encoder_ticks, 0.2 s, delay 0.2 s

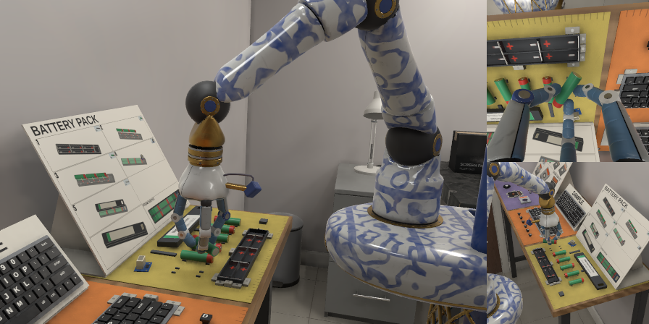R joints -57 34 -28 101 17 49 -32, 456 265 63, 5 -3 -100, 60 80 1, 21, tips 0 -21 147, 14 10 146, -14 10 146. Torso joints 521. Camera 256 968 378, 17 -96 -22, -98 -18 3
1404,2431,1724,3192,2240,2605,1687,21,0,-21,147,14,10,146,-14,10,146,521

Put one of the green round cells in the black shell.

1254,2451,1573,3246,2301,2633,2166,6,0,-15,145,13,7,145,-12,6,144,520
